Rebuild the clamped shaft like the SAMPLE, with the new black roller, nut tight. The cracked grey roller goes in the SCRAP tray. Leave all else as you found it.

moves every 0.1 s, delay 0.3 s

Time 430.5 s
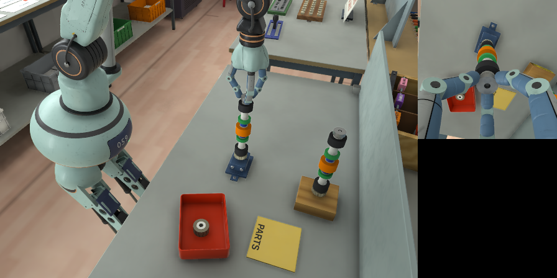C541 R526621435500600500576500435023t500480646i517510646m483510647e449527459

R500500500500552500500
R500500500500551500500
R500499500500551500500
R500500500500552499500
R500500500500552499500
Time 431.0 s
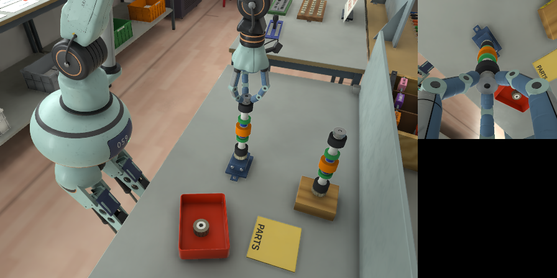C541 R526621435500600500478500402023t500480646i517510646m483510646e449527459

R500499500500552500500
R500500500500552500500
R500500500500552500500
R500499500501549500500t500508496i490494495m510494495
R500500500501532500500t500503499i496498499m504498499
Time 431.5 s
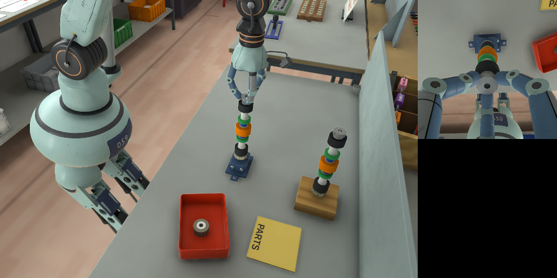C541 R526621435500600500406500465023t500480646i517510646m483510646e448527459

R500500500500513500500t500499500i501501500m499500500
Rt500497500i503502500m497501500
Rt500495500i504503500m496502500
R500500500500500500500
Rt500498500
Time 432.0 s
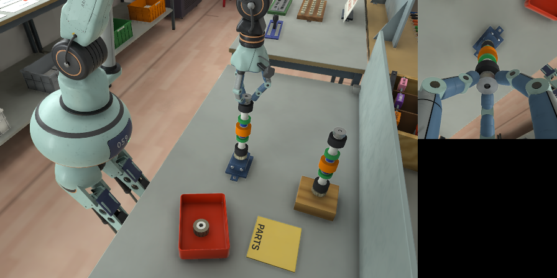C541 R526621435500600500401500514026t500479647i518511647m482511647e448527459

R500500500500497500500t500499500
R500500500500478500500i501500500
R500500500500458500500
R500500500499449500500
R500500500499448500500
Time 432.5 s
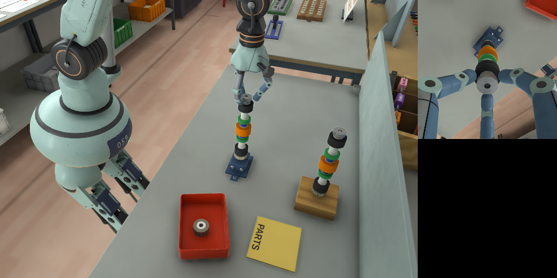C541 R526621435500600500400500508034t500475647i522513647m478512647e448527459

R500500500500449500500
R500500500500449500500
R500500500500449500500
R500500500500448500500
R500500500500448500500
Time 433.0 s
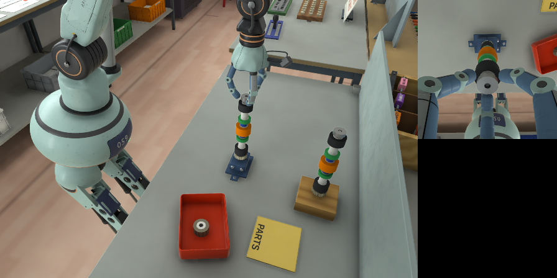C541 R526621435500600500436500423035t500474647i522513647m478512647e448527459

R500500500500449500500
R500500500500449500500
R500500500499448500500
R500500500499448500500
R500500500500449500500
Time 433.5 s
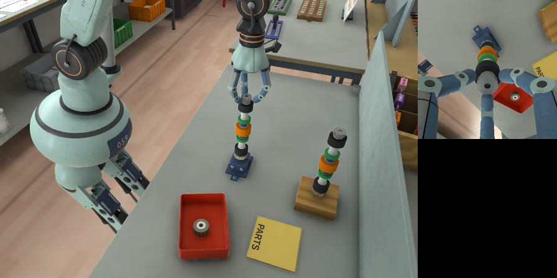C541 R526621435500600500528500404035t500474647i522513647m478512647e448527459

R500500500500447500500
R500500500500448500500
R500500500500448500500
R500500500499447500500
R500500500499448500500
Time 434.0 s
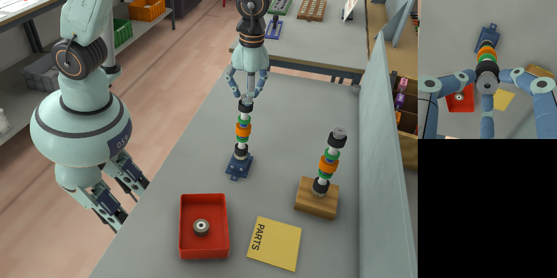C541 R526621435500600500596500471035t500474647i522513647m478512647e448526459

R500500500500448500500
R500500500500449500500
R500500500499449500500
R500500500499449500500
R500500500500448500500
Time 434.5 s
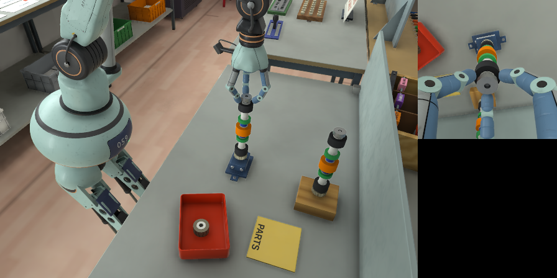C541 R526621435500600500576499565035t500474647i522513647m478512647e448527459

R500500500500448500500
R500500500499448500500
R500500500499449500500
R500500500500447500500
R500500500500447500500
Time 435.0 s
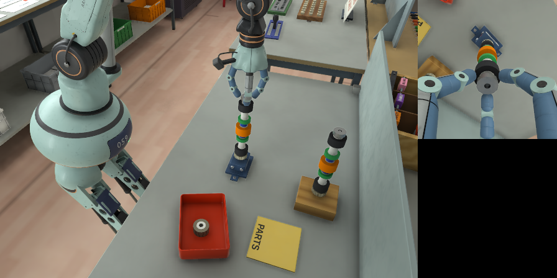C541 R526621435500600500489500599035t500474647i522513647m478512647e448527459

R500500500499451500500t500505500i495497500m505497500
R500500500499469500500
R500500500500487500500t500505500i495497500m505497500
R500500500500496500500t500505500i495497499
Rt500503499i495497498m505497498
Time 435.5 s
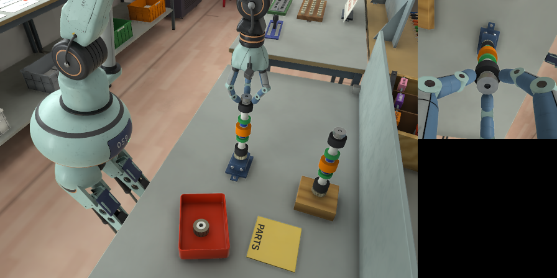C541 R526621435500600500413500550031t500477647i520512647m480511647e448527459

Rt500507497i490494495m511494495
Rt500510494i486491492m516492491
R500500500500504500500t500511495i486491492
R500500500500522500500
R500499499501542500500t500510496i486492493m514492493
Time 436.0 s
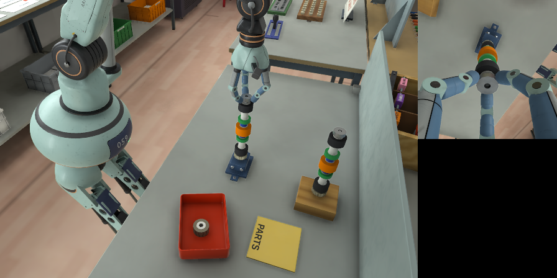C541 R526621435500600500410500544025t500480646i518510647m482510647e448527459

R500499499501550500500
R500499500500551500500
R500499500500551500500
R500500500500552500500i485494493m513491493
R499500500500552500500
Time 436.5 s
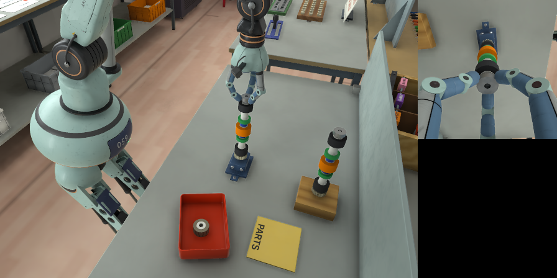C541 R526621435500600500462500592024t500480646i518509647m483510647e449527459

R499499500500552500500
R500499500501552500500
R500500500501552500500
R499500500500551500500
R500499500500552500500
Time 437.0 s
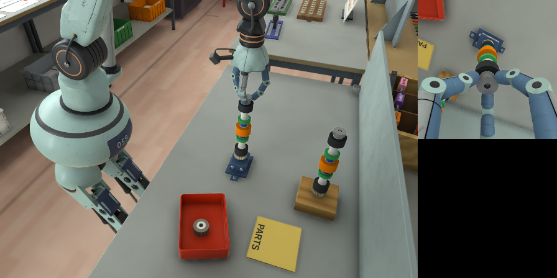C541 R526621435500600500557500582024t500480646i518510647m483510647e449527459

R500499500500552500500i485494493m513490493
R500500500500551500500
R500500500500552500500
R500499500501552500500
R500499500501552499500
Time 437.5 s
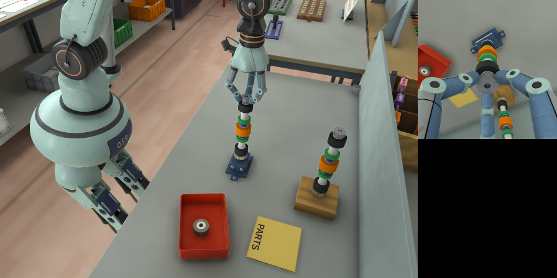C541 R526621435500600500600500499024t500480646i518510647m483510647e449527459

R500500500500552499500
R500500500500553500500
R500500500500552500500
R500500500500553500500
R500499500500552500500
